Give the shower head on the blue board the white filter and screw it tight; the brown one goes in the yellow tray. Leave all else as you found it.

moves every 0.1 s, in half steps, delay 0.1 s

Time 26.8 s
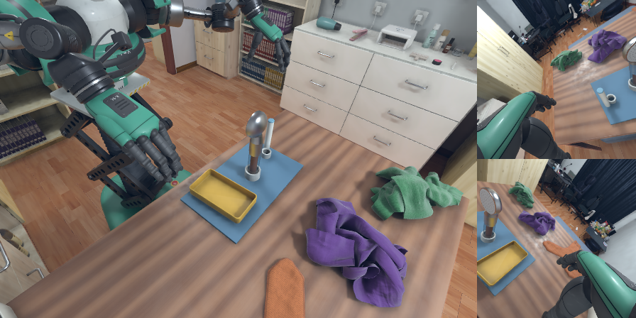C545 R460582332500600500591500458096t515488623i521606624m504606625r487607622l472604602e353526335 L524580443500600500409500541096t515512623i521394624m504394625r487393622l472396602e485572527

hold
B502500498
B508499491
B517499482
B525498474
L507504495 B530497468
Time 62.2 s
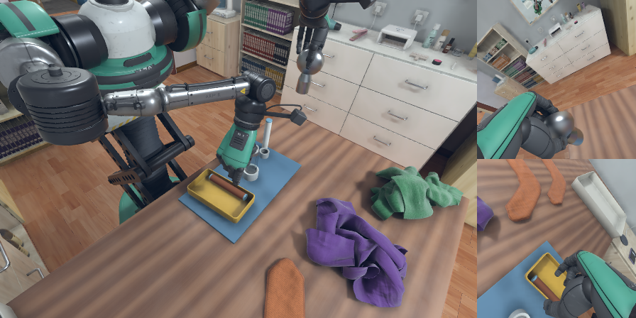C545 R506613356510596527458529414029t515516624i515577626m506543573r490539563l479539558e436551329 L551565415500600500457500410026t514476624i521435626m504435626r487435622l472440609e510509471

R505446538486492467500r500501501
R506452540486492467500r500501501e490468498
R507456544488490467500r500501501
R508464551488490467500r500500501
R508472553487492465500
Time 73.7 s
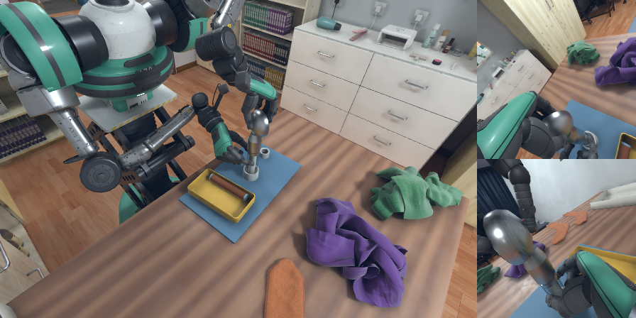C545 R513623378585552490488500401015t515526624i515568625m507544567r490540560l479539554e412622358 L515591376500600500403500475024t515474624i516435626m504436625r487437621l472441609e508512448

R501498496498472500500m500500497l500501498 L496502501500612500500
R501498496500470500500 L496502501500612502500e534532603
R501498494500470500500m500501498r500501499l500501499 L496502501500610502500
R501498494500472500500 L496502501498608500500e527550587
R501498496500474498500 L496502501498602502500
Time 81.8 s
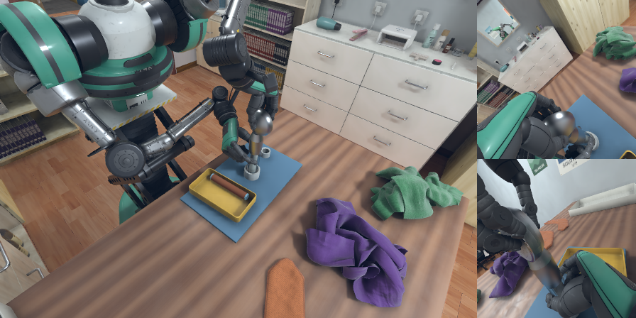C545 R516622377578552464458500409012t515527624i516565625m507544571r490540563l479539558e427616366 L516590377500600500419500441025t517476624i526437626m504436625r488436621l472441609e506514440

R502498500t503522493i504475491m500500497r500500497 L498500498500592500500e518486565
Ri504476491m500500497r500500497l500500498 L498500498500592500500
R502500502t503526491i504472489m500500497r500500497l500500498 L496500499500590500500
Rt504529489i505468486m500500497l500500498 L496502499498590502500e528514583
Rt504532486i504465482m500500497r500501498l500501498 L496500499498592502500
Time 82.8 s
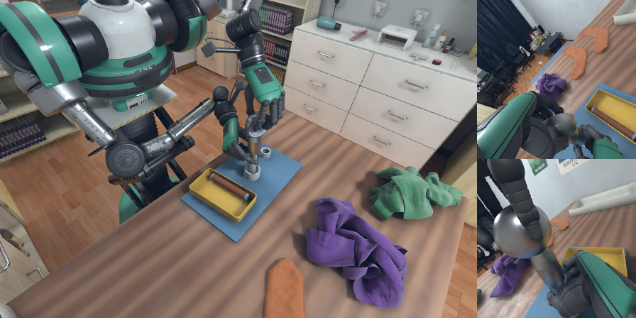C545 R517623377578552464458500409010t515530623i516564625m507545563r490541556l479540551e427616366 L514590377501600501451499587024t515478625i530441625m504438625r489436621l472441609e518521478

Rt504518494i503477491r499502499 L498498502498588502500e529578528
Ri503478492e503496495 L498500502498588502500t507453479i490523489e532588515
Rl500501500 L502500502498590502500
Rt504522492i504474489 L500498502498592500500
R498500500t503516496i502480493 L497500504500594500500t507453479i496524489
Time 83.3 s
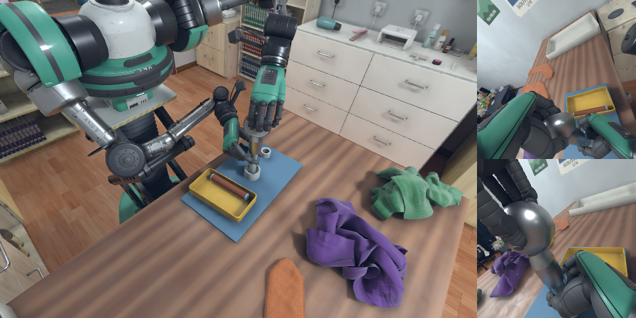C545 R517623377578552464458500409010t515529623i516564625m507545562r490543555l478542550e428616365 L514590377501600501530499595025t516477624i524438626m504437625r489437621l472441609e525538484

Rt503516495 L497500504500594500500e513530444
Rt504521493i504476491 L498500502500594502500i500524490
Rt504525491i505472488 L500500502500592500500t502458480r499503499e505516425
Rt504529489i506469486 L499500504500592500500t498460481i505528489
Rt505532486i507466483 L499500504500594500500t497460481i502530488m502511495e493502415
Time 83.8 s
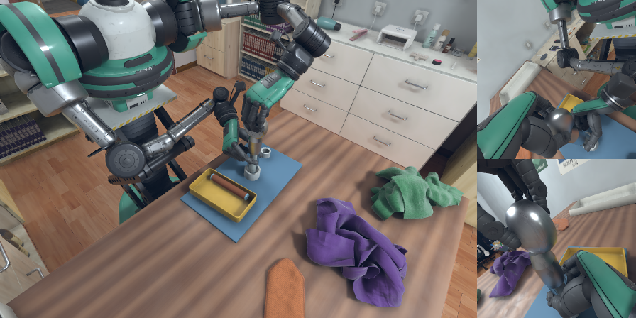C545 R517623377578552464458500409009t516530623i516563625m507545562r490543555l478542551e428616365 L514591378500600500592500540023t523473624i519433626m503437625r488441620l472441609e528546469

Rt504526490i504472487 L501500504500594498500t497459481i497531487
Rt504518494i503480492m500501499r500501499l500500499 L502500502500592498500e480488414
R498500502t504519493i504478491m500501500r500501500 L502500502502592498500
Rt503514496i502484494 L502500502503592496500t500457480i497528488r501505498e474490427
Rl501500501 L502502502500590498500e473480440
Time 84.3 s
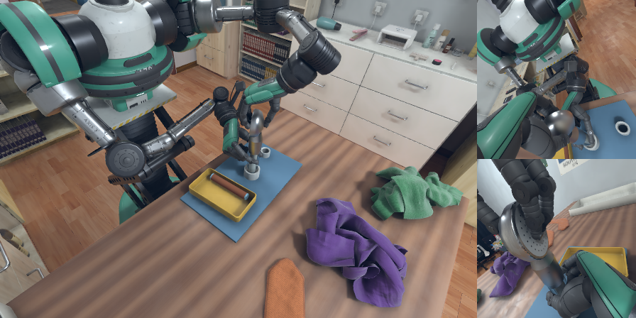C545 R517623377578552464458500409009t517530623i518562625m507546562r490544555l477542550e428616366 L514591379500600499591500457024t519475624i522435626m505436625r487438621l472441609e524546448

L504500501500576498500e472462456
Rt502517495i502482494m500499500 L504500501502556498500e472454466
Rt503522492i504479492r500499500 L502498502502532498500
Rt502527490i504476490
Rt502531488i505474488 Lt499457480i495529487
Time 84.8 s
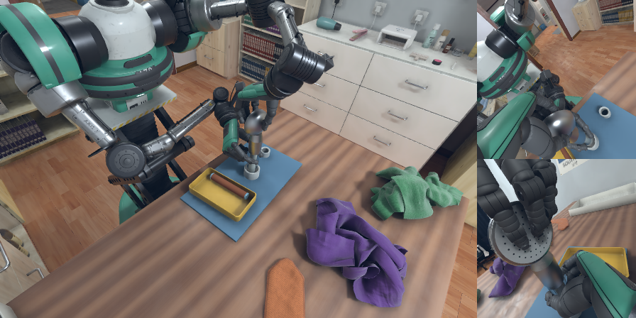C545 R517623377578552464458500409009t518529623i517560624m507545562r490543556l478542551e428616365 L515591379500600501558501418024t519475624i525435626m505436625r488438621l472441609e518538437

Rt502533486i502471485
R498496500500498500500t502535483i501468481 Lt498457481i497528488
R496498499500490500500t504534483i505468482 L498502500498504498500i501526489e498494498
R496498499500480500500e468512485 L498500500498506498500e496490497
R496498499500470500500e450524486 L500500500500508500500e495490497
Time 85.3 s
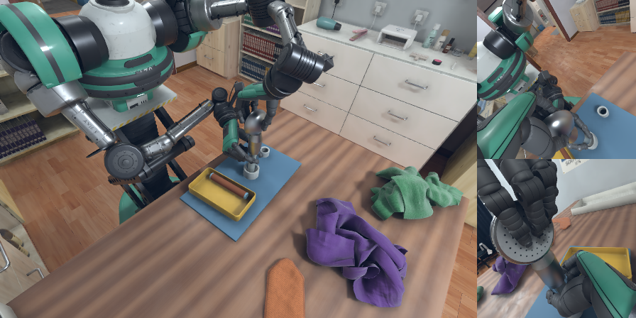C545 R517623377579551467462500407006t517531623i517559624m507545561r490543556l478542551e427616364 L515591379501600500556500417024t517475625i520435626m504437625r488439620l472441609e518538437

R498498498502464500500 L500500500500510500500e495494495
R498496498502462500500e451510458 L500500500500510500500t498457480i500527489m501511496e496492497
R498496498500460500500 L500500500500510500500e494490499
R498498498500460500500 L500502500500512500500e495494495
R498496498500460498500 L498500500500512500500t496457481
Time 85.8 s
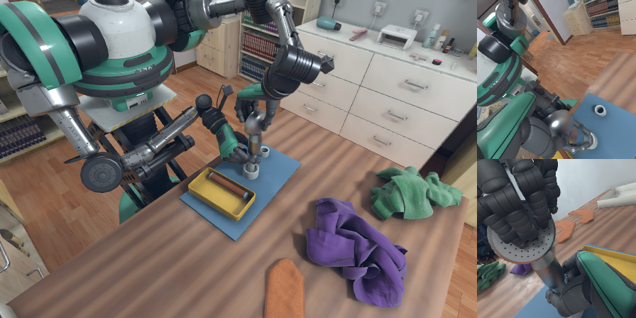C545 R517623378585552494493499400006t519531623i517559623m507545560r490543556l478542551e415620357 L515591379500600500550500413024t518475624i518435626m504437625r488440620l472441609e516535436

R496494497502470498500 L500500502500510498500
R496494497502480500500 Lt494458480
R498494500502484500500 L500500502498506500500
R498496498500484500500t501534483i506470484 Le498494500
R498496498502484500500 L500500500500506500500t492458480r501501500
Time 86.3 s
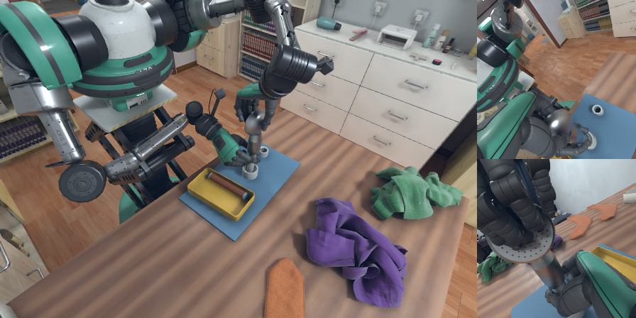C545 R517623379585552512514500401005t520532623i517558623m507545559r490543556l478542551e408618348 L515591379500600500545500411024t520474624i517434626m504437625r488442619l472441609e516535435

R498496498502484500500
R498496498502484498500 L500500500500506500500t490458480
R498496500502484498500
R498496500502484500500e485484474 L500502502498508500500
R500500500500502500500 L500498500500500500500
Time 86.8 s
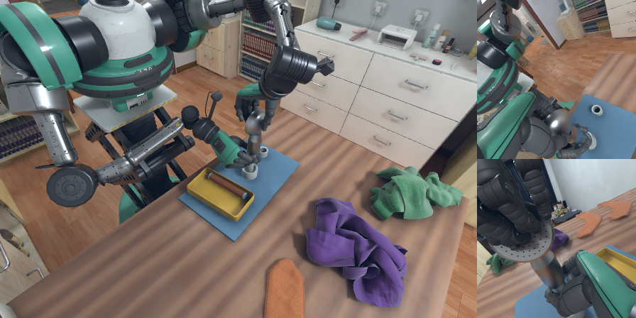C545 R517624379583551521525499403005t520532623i516557623m507545559r490543556l478542551e405617343 L515591379500600500543500410023t520474624i517434626m504438625r489442620l472441609e515534435

R500498500t499534483
hold
hold
hold
Rt498528488i504477489m500500502 L498498502500496500500t494464486i503525491m501508497
Rt499511497i502491497m500500501 L498500502500488500500t495486497i502509498m500503499r500501500
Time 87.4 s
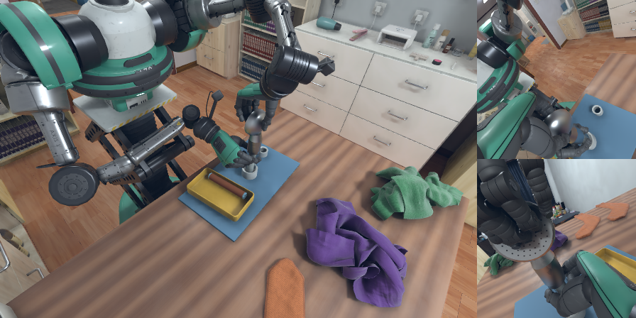C545 R517623379584551518522499402005t520531623i516557623m507545559r490543556l478542551e406617344 L515591378500600501545501411024t520474624i517434626m504438625r489442620l472441609e515534435

Rt500499500i499500500 L500500500498486500500t500501500i499500500m500499500r500499500
Ri499501500 L500500500498486500500i499499500r500499500l500498500
Rt500500499i499501500 L500500500500488500500t499501500i499498500m500498500r500498500l500497500
Rt500499500i500501500 L500496502500490500500t499501500i499498500m500498500r500497500l500497500
Rt499495500i500506500m500500502r500499502l500499501 L500484502500488498500t498504499i499495499m500495500r500494500l500494500
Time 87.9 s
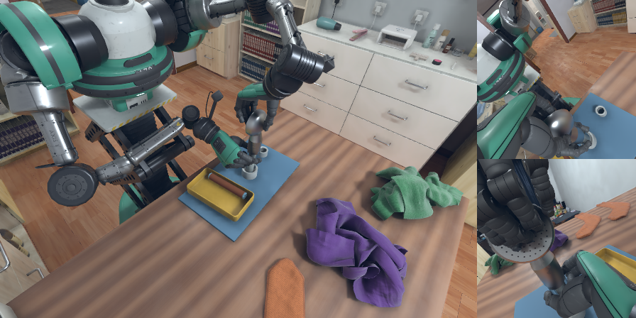C545 R517624379584551519523499403010t520528623i516559623m507546560r490543556l478542551e405616344 L515591379499600501556501417028t521477625i517432626m504436625r489440620l472439609e516535436

R498498502500498500500t497488501i500516502m500498508r500498504l500499503 L500470500500484498500t496507499i501491499m500488499r500488501l500486500
R491494496500494500500t496484501i499521502m500499509r500499503l500498503 L500454500500474500500t496510500i502488500m500485500r499484501l499484501e496478509
R482490490500490500500t496485500i499518501m499499511r500499506l501498506 L498440500500466502500t497512500i503487500m500485500r499482501l500483500
R469480482500482500500t498492500l501499504 L498432500500464500500t498508500i503492500r499487501l502490500
R460474474500476500500l500500503 L500436500500466500500l502494499
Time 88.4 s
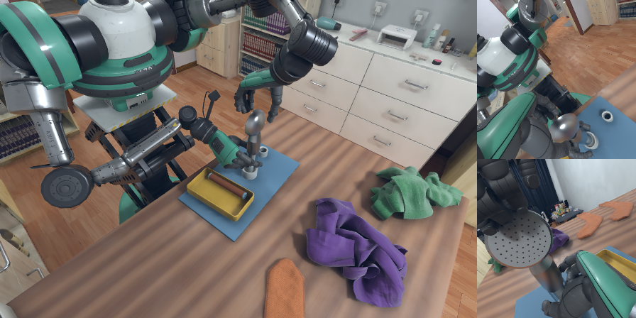C545 R515622378583551523527499404036t516512624i515581625m506544570r490541560l478540555e403615341 L515581379500600500571501430054t517488625i519418626m504419625r488421621l471420610e516531438

R456470465500476500500r500500502l500500502 L500448500500470500500l500496499
R457470459500476500500i500501500r500500502 L500462500500478500500e496482511
R460470455500478500500 L500480500
R464472454500480500500l501500501 L500494500500496500500
R473480462500484500500e448446463
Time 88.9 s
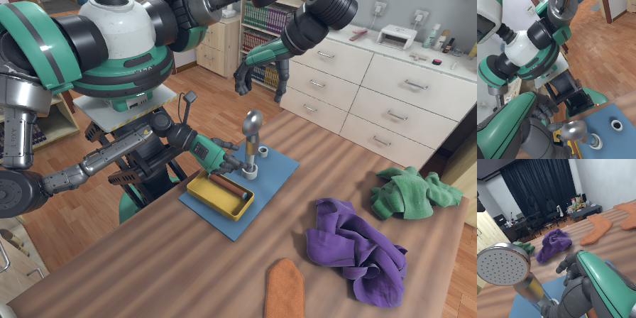C545 R504615369576551540547499412041t516509624i515585625m506544574r490541565l478539559e385604326 L515569379500600500585500448062t515492624i521414626m504415625r488415622l472412609e515527441

R481486474500490500500e464458474
R491494486500494500500
L500498502
hold
hold
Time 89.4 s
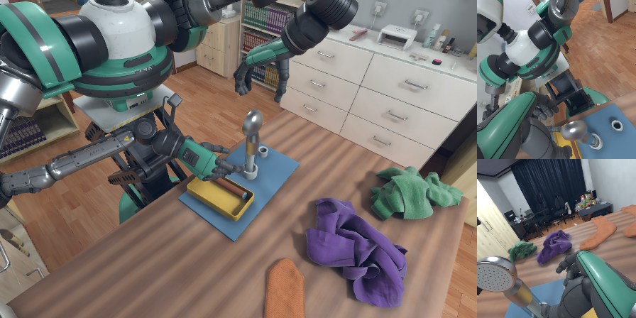C545 R499612363572551546554499416041t516509624i515585625m506544574r490541566l479539559e377595321 L515569379500600500586500448062t515492624i521414626m504415625r488415622l472412609e515527442

hold
hold
hold
hold
hold
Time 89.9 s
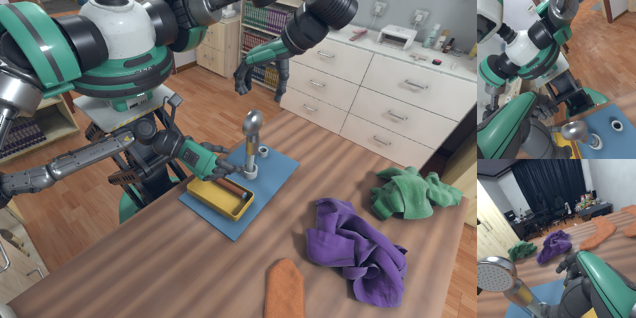C545 R499612363572551546554499416041t516509624i515585625m506544574r490541566l479539559e377595321 L515569379500600500586500448062t515492624i521414626m504415625r488415622l472412609e515527442

hold
hold
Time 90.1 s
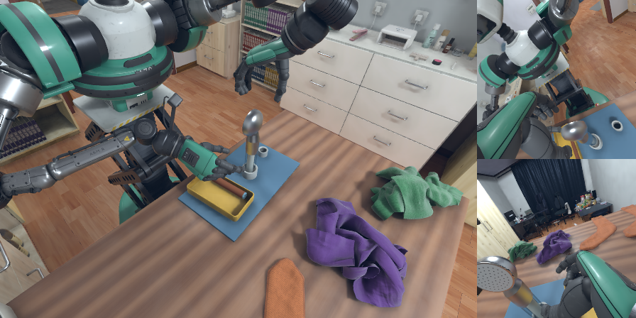C545 R499612363572551546554499416041t516509624i515585625m506544574r490541566l479539559e377595321 L515569379500600500586500448062t515492624i521414626m504415625r488415622l472412609e515527442

hold
hold
R500500500
done
